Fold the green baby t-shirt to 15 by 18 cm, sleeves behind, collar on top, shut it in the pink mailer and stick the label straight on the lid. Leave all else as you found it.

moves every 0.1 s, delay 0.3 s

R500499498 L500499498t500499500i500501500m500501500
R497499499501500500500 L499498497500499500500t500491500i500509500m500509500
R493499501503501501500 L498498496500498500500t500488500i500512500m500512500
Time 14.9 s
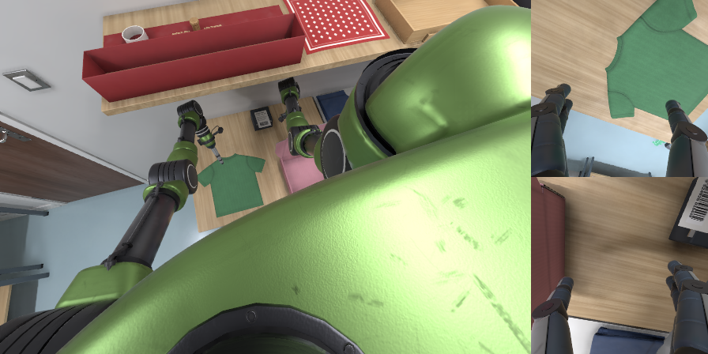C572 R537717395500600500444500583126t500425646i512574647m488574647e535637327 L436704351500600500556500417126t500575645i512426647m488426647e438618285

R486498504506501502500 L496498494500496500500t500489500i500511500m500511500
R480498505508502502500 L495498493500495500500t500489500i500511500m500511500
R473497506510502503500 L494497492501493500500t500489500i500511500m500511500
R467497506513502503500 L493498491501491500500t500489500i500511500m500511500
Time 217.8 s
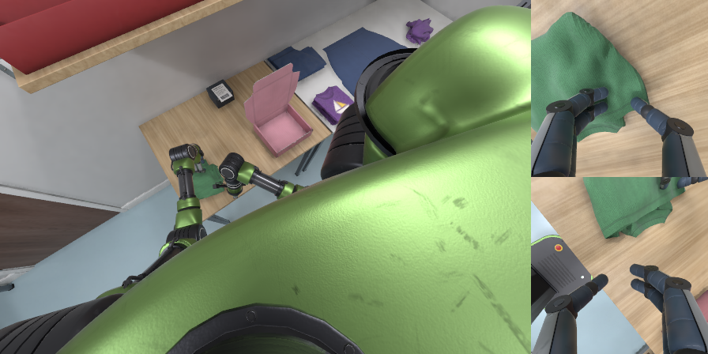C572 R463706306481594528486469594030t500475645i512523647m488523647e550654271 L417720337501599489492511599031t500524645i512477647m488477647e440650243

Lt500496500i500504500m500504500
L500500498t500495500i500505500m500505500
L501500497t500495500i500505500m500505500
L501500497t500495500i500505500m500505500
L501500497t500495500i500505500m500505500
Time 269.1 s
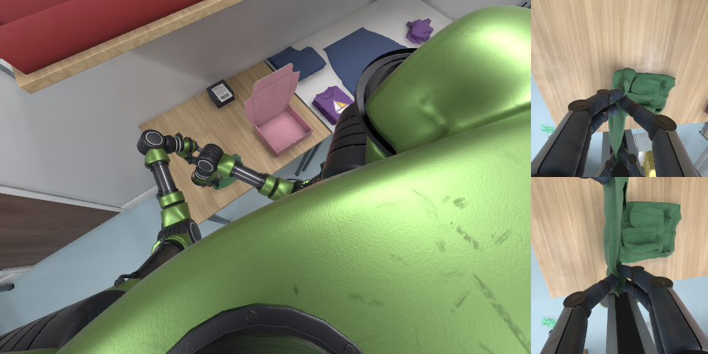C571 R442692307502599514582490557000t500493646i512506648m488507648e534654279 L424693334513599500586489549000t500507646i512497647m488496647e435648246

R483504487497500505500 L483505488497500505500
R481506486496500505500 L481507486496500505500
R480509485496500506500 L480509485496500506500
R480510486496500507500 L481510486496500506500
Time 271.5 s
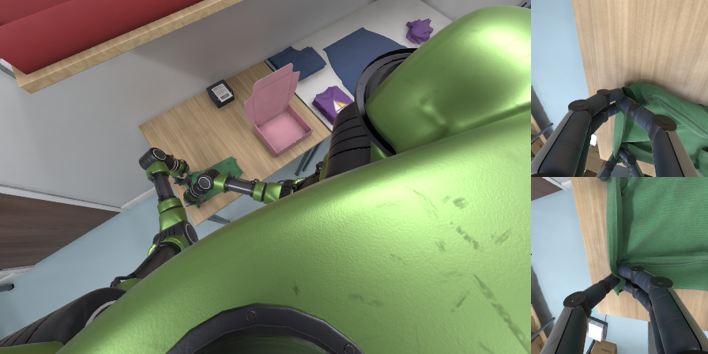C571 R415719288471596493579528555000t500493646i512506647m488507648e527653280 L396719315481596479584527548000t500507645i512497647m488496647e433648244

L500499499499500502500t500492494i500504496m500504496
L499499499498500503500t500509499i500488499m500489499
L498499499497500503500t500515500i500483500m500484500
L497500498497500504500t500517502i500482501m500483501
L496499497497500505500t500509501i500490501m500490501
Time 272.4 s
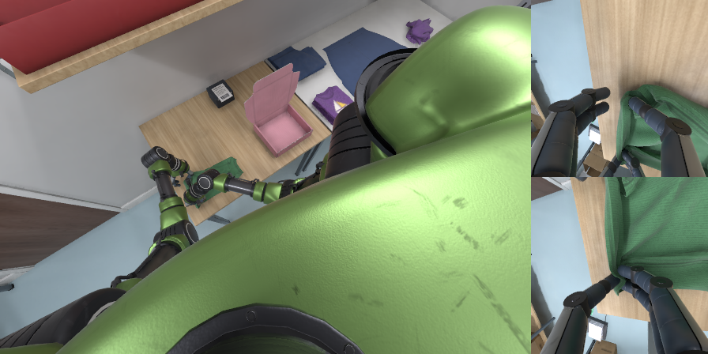C571 R415719288471596493579528555000t500493646i512506647m488507648e527653280 L394719314475593474582534546027t500522645i512478647m488478647e433648245

L495492496498500502500
L497493496
Lt500499500
hold
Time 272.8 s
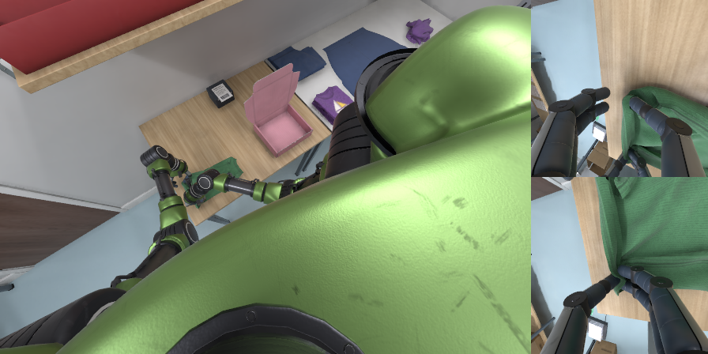C571 R415719288471596493579528555000t500493646i512506647m488507648e527653280 L392718313472592471580539546027t500523645i512479646m488478647e433648245

L500499500
hold
hold
L501497499500500499500
L501494499501500498500
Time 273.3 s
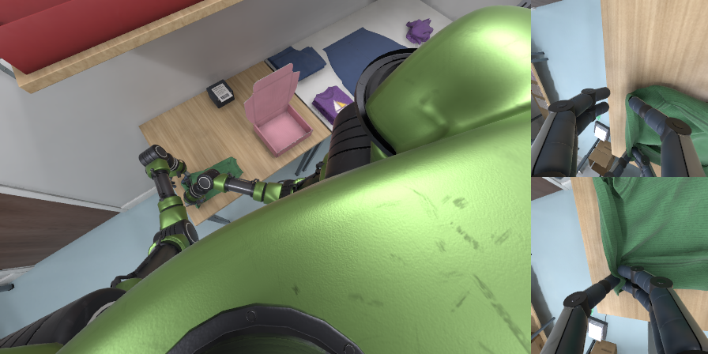C571 R415719288471596493579528555000t500493646i512506647m488507648e527653280 L391716312472591470580540545026t500522645i512479646m488478647e433648245

L500490500502500496500
L500488500503500494500
L500486502504499492500
L502485502505499491500
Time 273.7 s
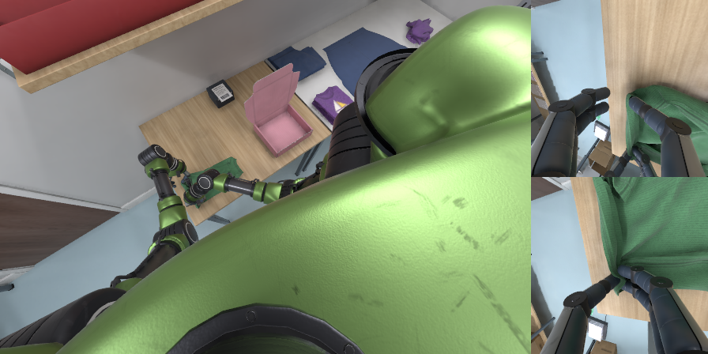C571 R415719288471596493579528555000t500493646i512506647m488507648e527653280 L391716312473591470580539545026t500522645i512479646m488478647e433648245

L503485504506499491500
L505487504505500490500
L507489507505500490500
L510489510505500490500
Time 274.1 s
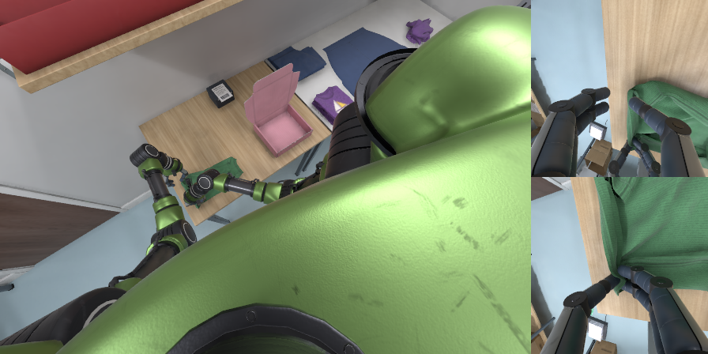C571 R415719288471596493579528555000t500493646i512506647m488507648e527653280 L391711313481595474583530547026t500522645i512479646m488478647e431648245

L514491513505500490500
L517492515505500490500
L517493515505500491500
L516495514504499492500
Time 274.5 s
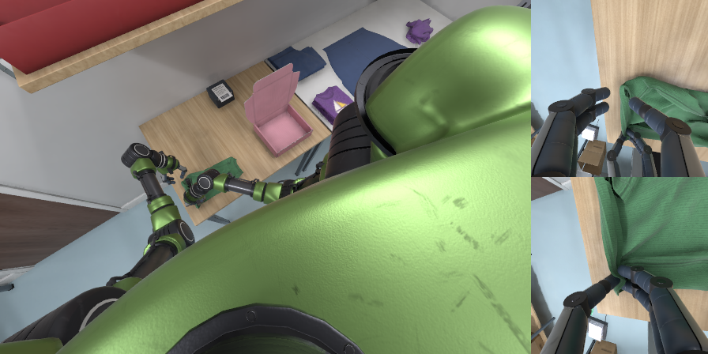C571 R415719288471596493579528555000t500493646i512506647m488507648e527653280 L394707316493598481586516549026t500522645i512479646m488478647e430647245

L513497511503499494500
L510498508502500496500
L506498504502500498500
hold
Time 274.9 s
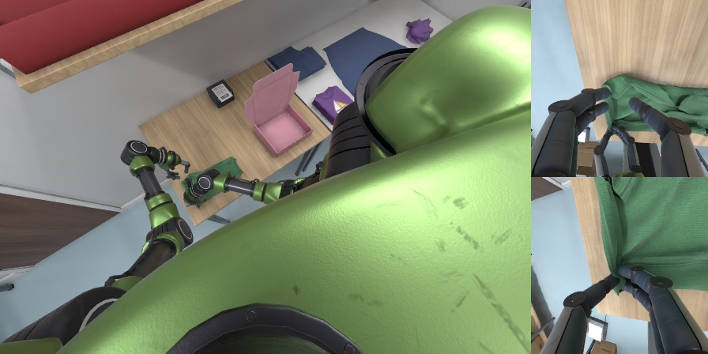C571 R415719288471596493579528555000t500493646i512506647m488507648e527653280 L400705321504599486587504550026t500522645i512479646m488478647e429646247

hold
hold
L500500499499500500500
L499501499497500501500
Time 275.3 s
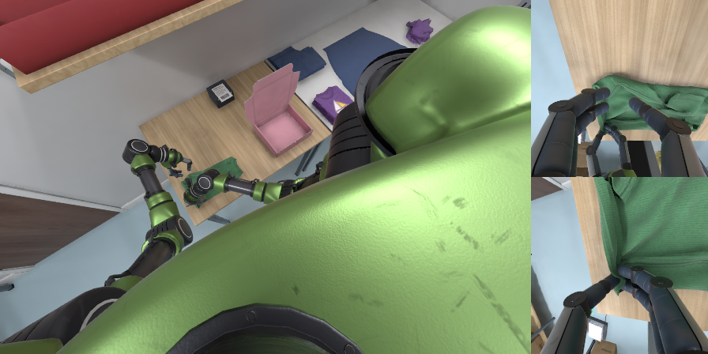C571 R415719288471596493579528555000t500493646i512506647m488507648e527653280 L402704323507599489587499550026t500522645i512479646m488478647e428646247

L497503498495500503500
L496505497494500505500
L496507497493499506500
L496510497491499506500
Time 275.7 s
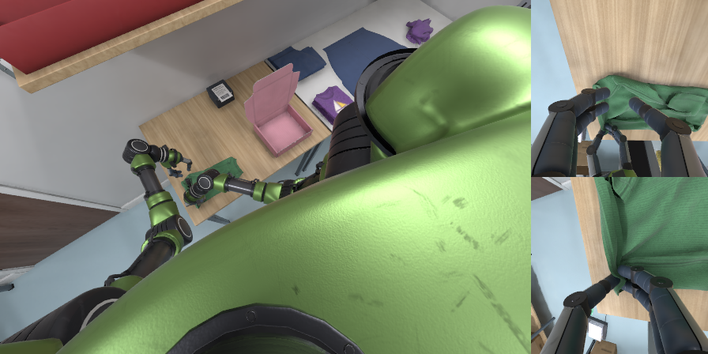C571 R415719288471596493579528555000t500493646i512506647m488507648e527653280 L402705323507599487587501550026t500522645i512479646m488478647e428646248

L497514497490499507500
L497516498490500507500
L498518499491500507500
L499518500492500506500
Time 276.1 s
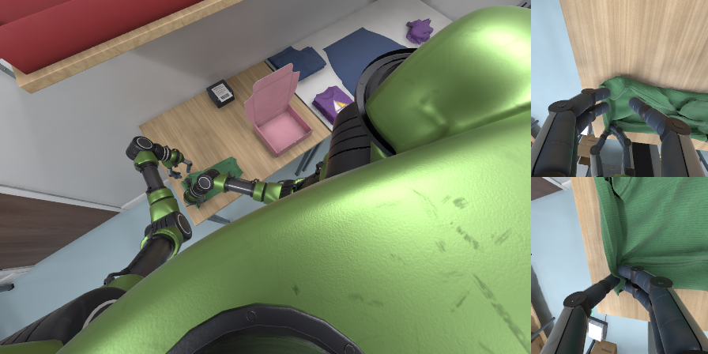C571 R415719288471596493579528555000t500493646i512506647m488507648e527653280 L400708322500597477586512550026t500522645i512479646m488478647e428644251

L500518500494500505500
L501517499
L501514499
L501511499
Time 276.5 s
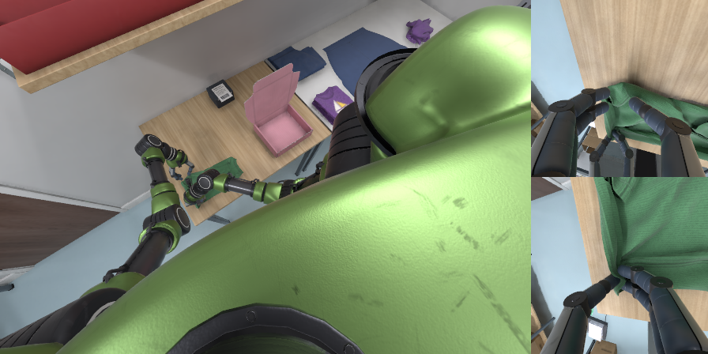C571 R415719288471596493579528555000t500493646i512506647m488507648e527653280 L399715322493594466584524548026t500522645i512479646m488478647e427642256

L501507499
hold
hold
Lt500501500
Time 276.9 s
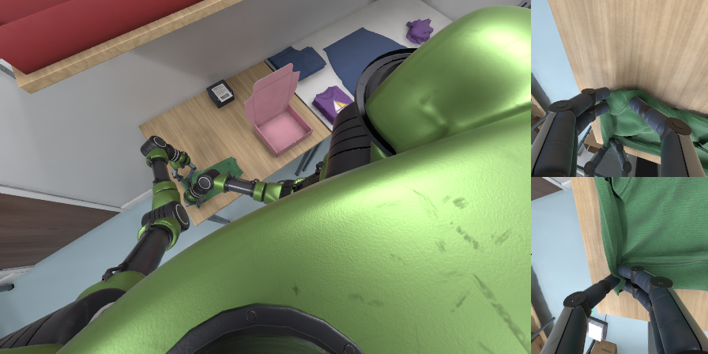C571 R415719288471596493579528555000t500493646i512506647m488507648e527653280 L399720322491593464584526548026t500522645i512479646m488478647e427640258

Lt500501501
Lt500502501
L501499498
L502500496
L502500494
L503500492
L504500490
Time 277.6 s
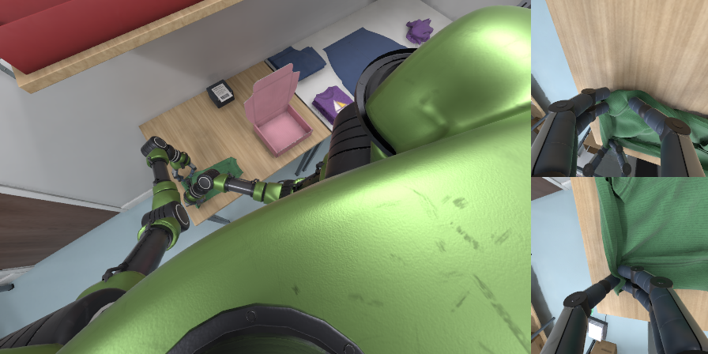C571 R415719288471596493579528555000t500493646i512506647m488507648e527653280 L399720322491593465584526548026t500521645i512479646m488478647e427640258

L505500489
L506500488t500502500
L506500487
L506500487
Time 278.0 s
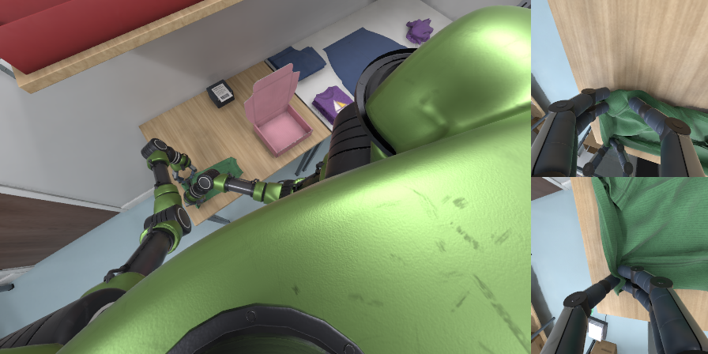C571 R415719288471596493579528555000t500493646i512506647m488507648e527653280 L400720319491593465584526548026t500522646i512479646m488478647e428642256

L505500487500500500500
L505500489
L504500490t500501501
L503500493
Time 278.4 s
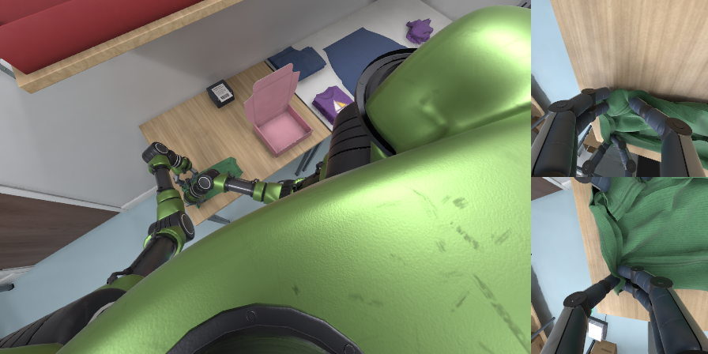C571 R415719288471596493579528555000t500493646i512506647m488507648e527653280 L401720315491593465584526548027t500522645i512479646m488478647e430645251

L503500494
hold
hold
hold
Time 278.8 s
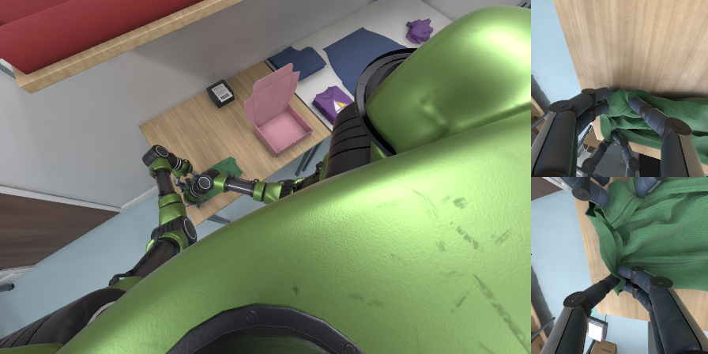C571 R415719288471596493579528555000t500493646i512506647m488507648e527653280 L402720312492593465584526548027t500522646i512479646m488478647e432647248

hold
L500500501
L499500502t500501500
L497500505
L496500507
L494500510
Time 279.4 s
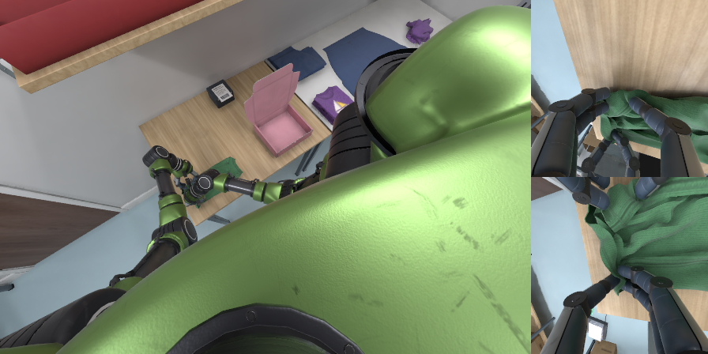C571 R415719288471596493579528555000t500493646i512506647m488507648e527653280 L403720312492593465584526548027t500522646i512479646m488478647e432647247

L494500511
L493499513
L494500512
L494500511
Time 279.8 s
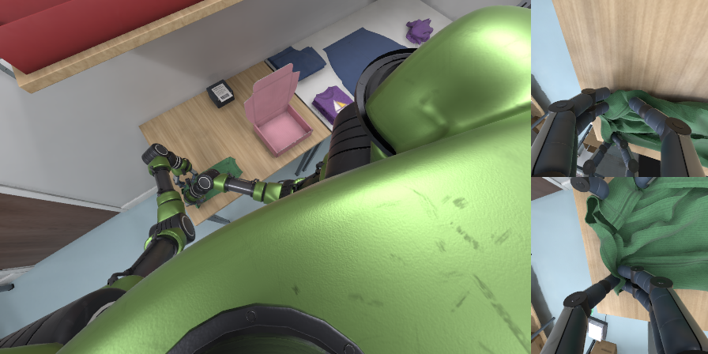C572 R415719288471596493579528554000t500493646i512506647m488507648e526653279 L401720314491593465584526547026t500522645i512479646m488478647e430646250

L495500509
L496500508
L497500505
L499500503t500502501
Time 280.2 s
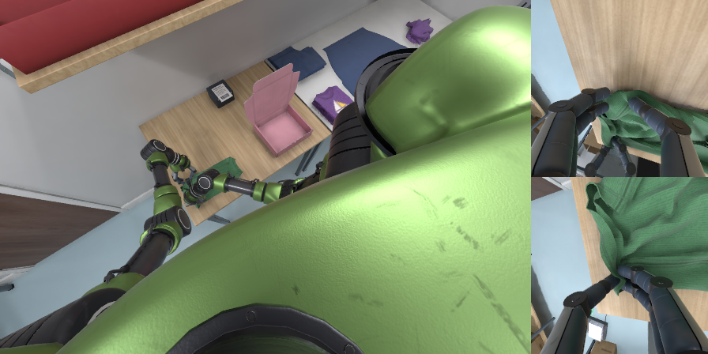C571 R415719288471596493579528555000t500493646i512506647m488507648e527653280 L399720319492593465584526548026t500522645i512479646m488478647e428643255

hold
hold
hold
hold
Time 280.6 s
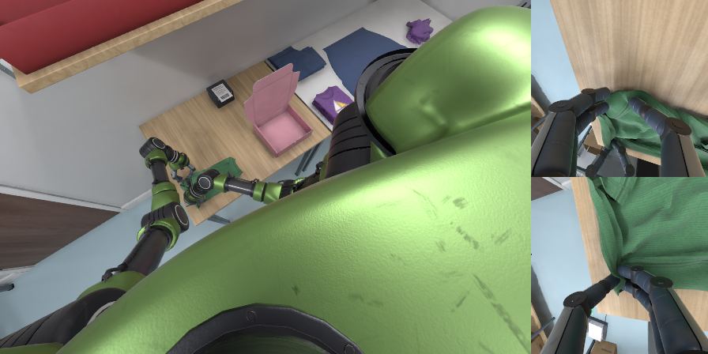C571 R415719288471596493579528555000t500493646i512506647m488507648e527653280 L397720321492593465584526548026t500522645i512479646m488478647e426641258

L501499499501500500500
L501497498503500499500
L501495498505500498500
L501493497507501497500
L501490497509501497500
L502489497510501497500t500499499
L502489498510501497500
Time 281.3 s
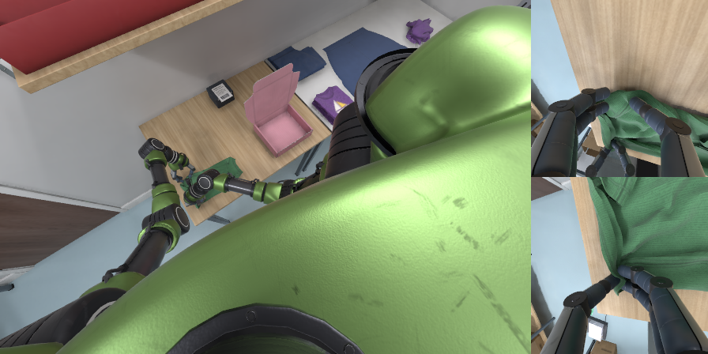C571 R415719288471596493579528555000t500493646i512506647m488507648e527653280 L398720320493594468584523549027t500523646i512479646m488478647e427642256

L502491497509501497500
L501493497507501497500
L501494499505501498500
L501497499503500499500
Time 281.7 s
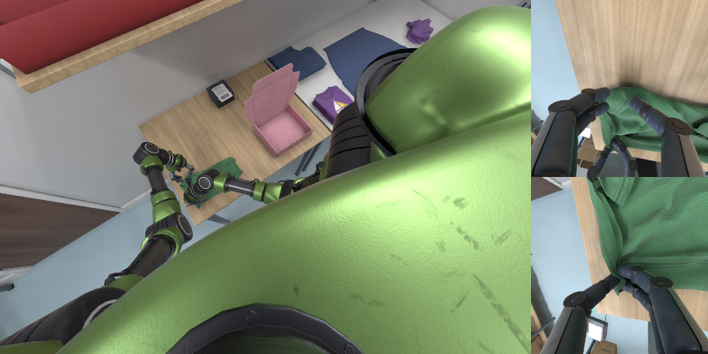C571 R415719288471596493579528555000t500493646i512506647m488507648e527653280 L398716320496598479586514550027t500522645i512479646m488478647e429645249

hold
hold
L500499500
hold
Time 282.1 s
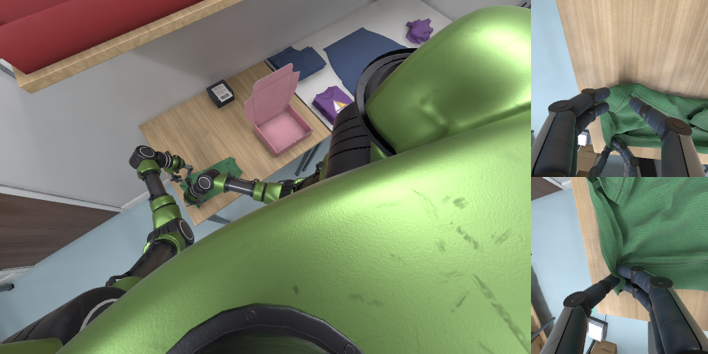C571 R415719288471596493579528555000t500493646i512506647m488507648e527653280 L398714320499599486586508550027t500522645i512479646m488478647e429647246

hold
L501499497
L503500495501500500500
L504501492
L505502490502500500500
L505504488502501499500
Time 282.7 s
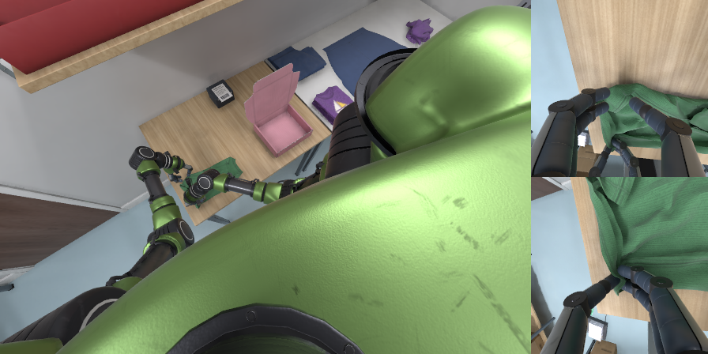C571 R415719288471596493579528555000t500493646i512506647m488507648e527653280 L398714319499599486586508550027t500522645i512479646m488478647e429647246

L504506489503501499500
L504508491
L503509494502500500500
L502510496
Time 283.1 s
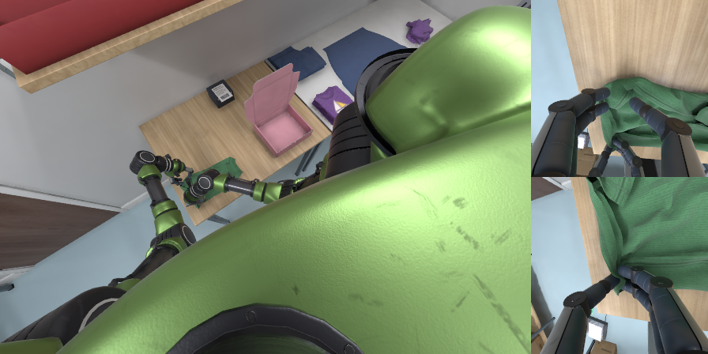C571 R415719288471596493579528555000t500493646i512506647m488507648e527653280 L399715317499599488586507550027t500522645i512479646m488478647e431648242

L501510497
L501508498
L501506499
hold
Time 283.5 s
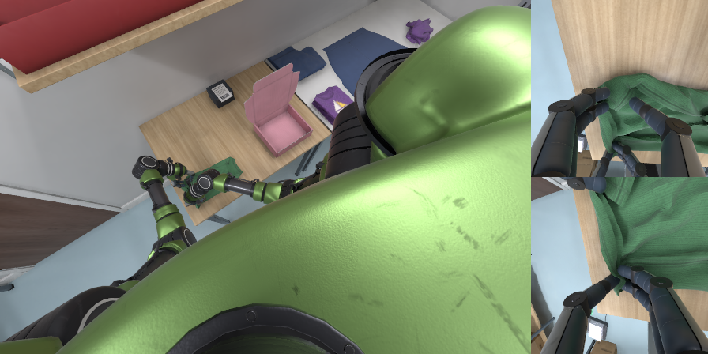C571 R415719288471596493579528555000t500493646i512506647m488507648e527653280 L400719314500600491587505550027t500522645i512479646m488478647e433650239

hold
hold
Lt500497500i500504500m500504500
L500500499t500496500m500505500
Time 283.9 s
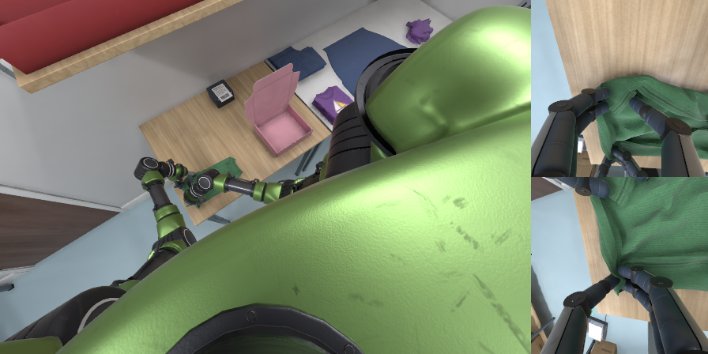C571 R415719288471596493579528555000t500493646i512506647m488507648e527653280 L400721314499600491587505550027t500522645i512479646m488479647e433650239

Lt500496500i500504500m500505500
Lt500496500i500505500m500505500
Lt500496500m500505500
Lt500496500i500505500m500505500
Lt500496500i500505500m500505500
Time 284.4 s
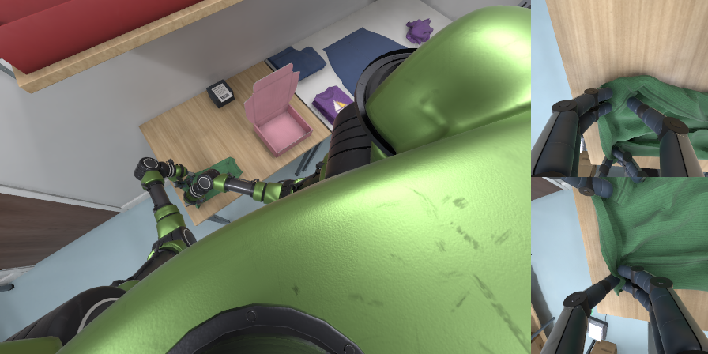C571 R415719288471596493579528555000t500493646i512506647m488507648e527653280 L400721314499600491587505550018t500518645i512483646m488483647e432649239

Lt500496500i500505500m500505500
Lt500496500i500505500m500505500
Lt500496500i500505500m500505500
Lt500496500i500505500m500505500
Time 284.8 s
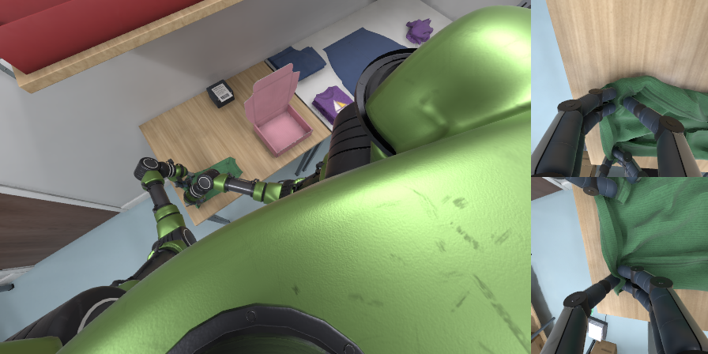C571 R415719288471596493579528555000t500493646i512506647m488507648e527653280 L400721314499600491587505550008t500514645i512488647m488489647e432649239

Lt500495500i500506500m500506500
Lt500495500i500506499m500506499
Lt500495500i500507499
Lt500498499i500503499m500503499
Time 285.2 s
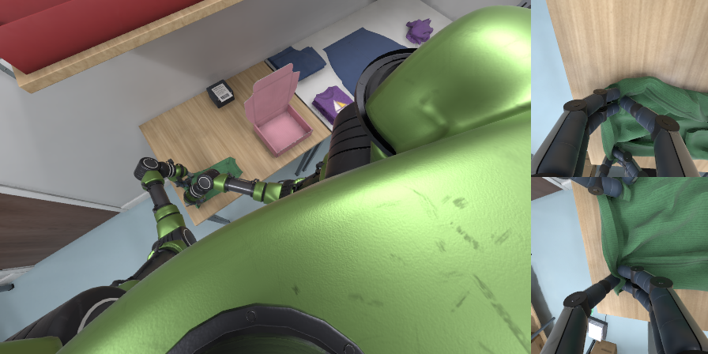C571 R415719288471596493579528555000t500493646i512506647m488507648e527653280 L400721314499600491587505550000t500510645i512492647m488493647e432649239

Lt500488494i500510495m500511495
Lt500479488i500518491m500518491
Lt500473484i500522488m500523488
hold
hold
L500499499t500475485
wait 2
L500500499
hold
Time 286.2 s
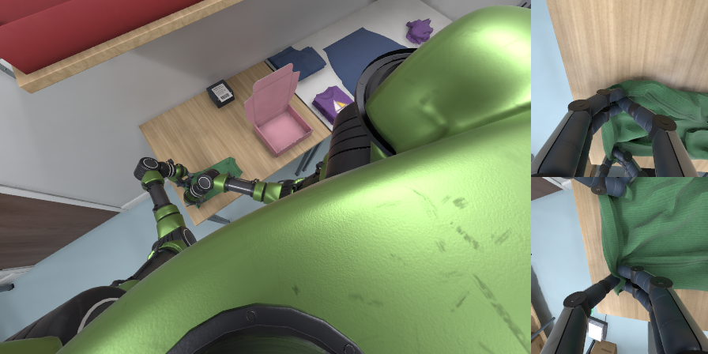C571 R415719288471596493579528555000t500493646i512506647m488507648e527653280 L400721314499600491587505550000t500507645i512496647m488497647e432649239

L500500499
L500499499
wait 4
L500498499
L500495499
L499492500
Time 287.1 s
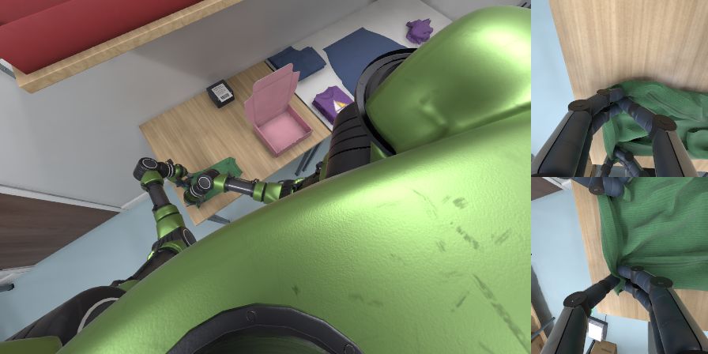C571 R415719288471596493579528555000t500493646i512506647m488507648e527653280 L399721314500600491587505550000t500507645i512497647m488497647e432649239

L499490500
L499488501
L500488500
L500489500
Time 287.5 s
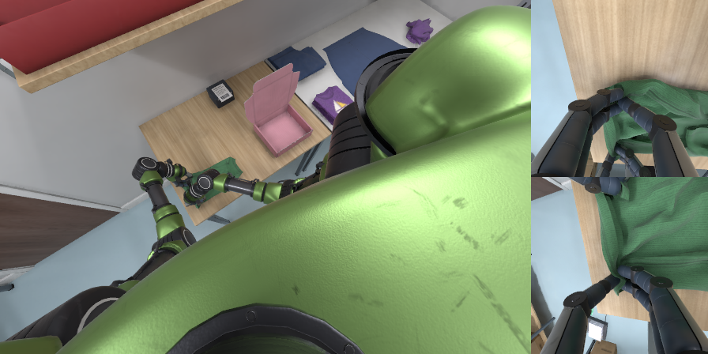C571 R415719288471596493579528555000t500493646i512506647m488507648e527653280 L399719313499600491587505550000t500507645i512497647m488497647e432650239

L500492500
hold
hold
hold
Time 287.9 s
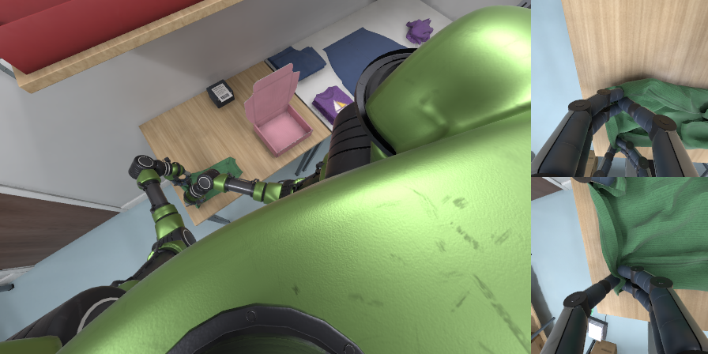C571 R415719288471596493579528555000t500493646i512506647m488507648e527653280 L399716314499600491587505550000t500507645i512497647m488497647e432650239

L501499499500501499500
R501500499501500501500 L501499498500503499500
R501500499502501501500 L500499496500506498500
R501500499502501501500 L500499494500508497500
R501499499503501501500 L500499493500510496500
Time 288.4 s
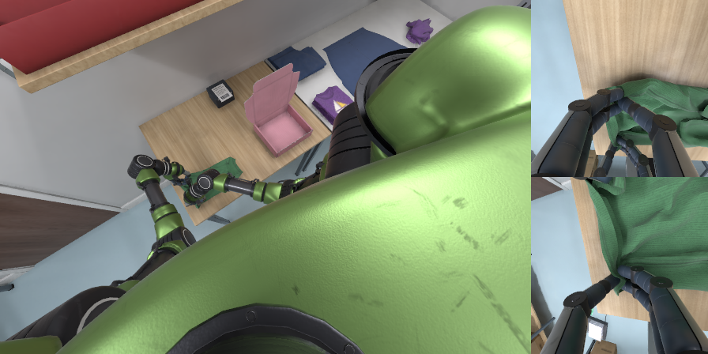C571 R415719288471596493579528555000t500493646i512506647m488507648e527653280 L399715314500600491587504549000t500507645i512497647m488497647e432649239

R501499499503501501500 L500499492499512495500
R501499499503501501500 L500499492499513495500
R501500499503501502500 L500499492499514495500
R501500499504501502500 L501500492499514495500
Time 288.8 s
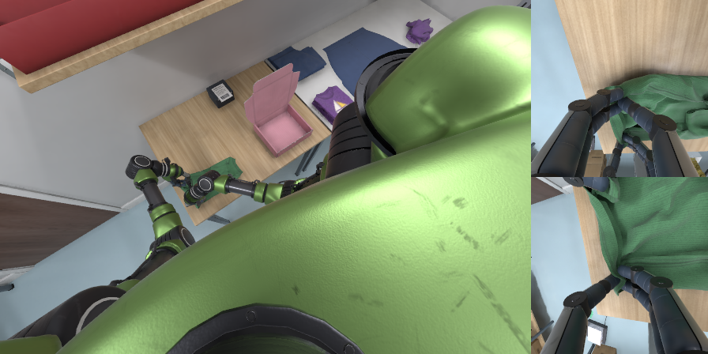C571 R415719288470595496579527555000t500493646i512506647m488507648e528653280 L398715312503600491592501540000t500507645i512497647m488497647e431649240

R501500499504501502500 L501501493499514496500
R501499499504501501500 L501503493499514496500
R501499499503501501500 L501505493499514497500
R501499499503501501500 L501506494499513497500
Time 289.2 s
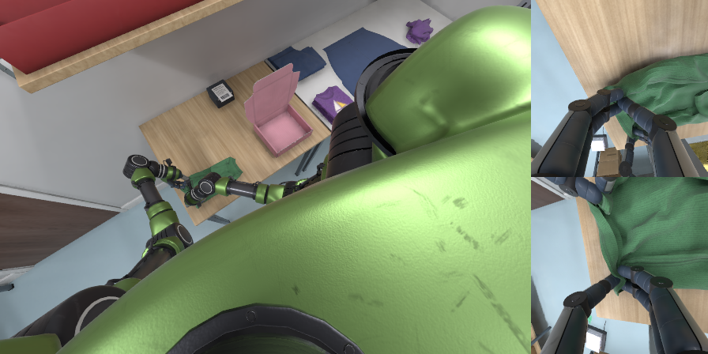C571 R415719288469595500579526555000t500493646i512506647m488507648e530654279 L398715309507599489597495524000t500506645i512497647m488497647e429648242

L501506495500511498500
R501500499502500501500 L501505497500508498500
R501500500502500501500 L501505497500506499500
hold
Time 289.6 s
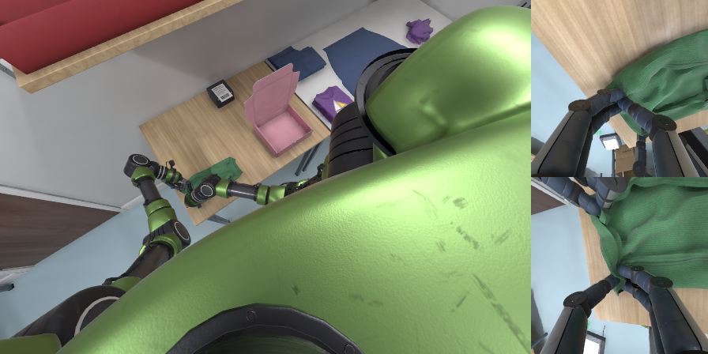C571 R415719288468594505580525555000t500493646i512506647m488507648e531654279 L398717307509599486599492507000t500506645i512497647m488497647e427647245

hold
hold
L500500499
L499500499
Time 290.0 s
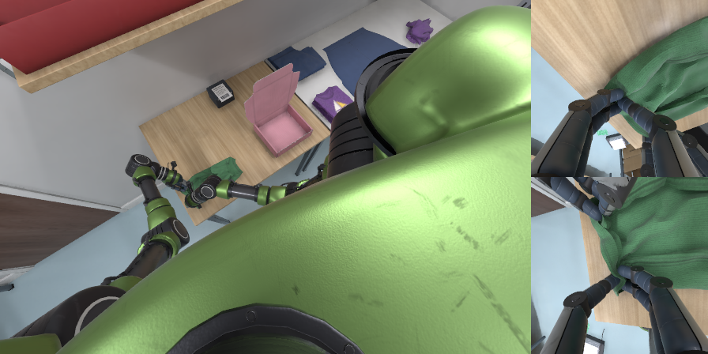C571 R415719288467594506579524556000t500493646i512506647m488507648e531654278 L398719306510599486600490501000t500506645i512497647m488497647e426646246

L498501498
L497501497
L497501497
L497501498
hold
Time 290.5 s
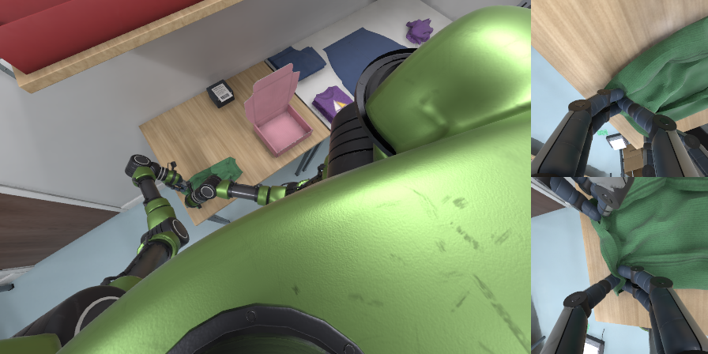C571 R415719288467594506579524556000t500493646i512506647m488507648e531654278 L398719306510599486600490501000t500506645i512497647m488497647e425646246

hold
hold
L501499499500499501500t500476486i500520489m500520489
L500499499499498501500t500486491i500510493m500511493
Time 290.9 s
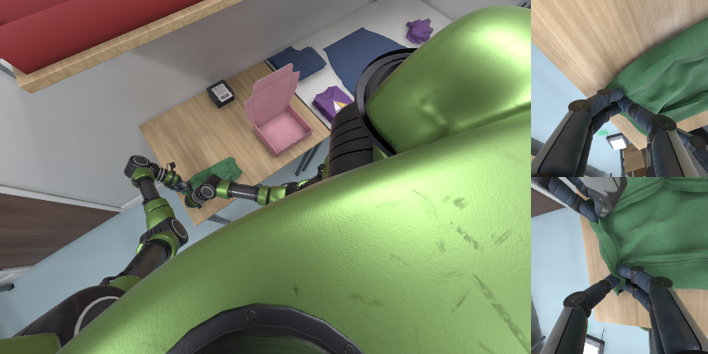C571 R415719288467594506579524556000t500493646i512506647m488507648e531654278 L397720305510599486600490501000t500506645i512497647m488497647e425645246

L499499499499497503500t500505498i500492498m500492498
L498499500498496504500t500517501i500481500m500485500
L498498499498494504500t500521502i500478501m500478501
L498497499498493504500m500482501
L497495499498492504500t500507500i500493500m500490500
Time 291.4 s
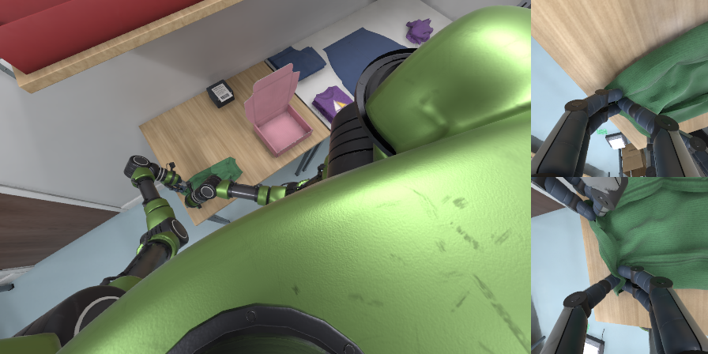C571 R415719288467594506579524556000t500493646i512506647m488507648e531654278 L396720305508599485600492503000t500508643i512493645m488494645e425646246

L496493500499491503500t500501500
L496491500499491502500
L497491500500492501500
L498492499500495501500
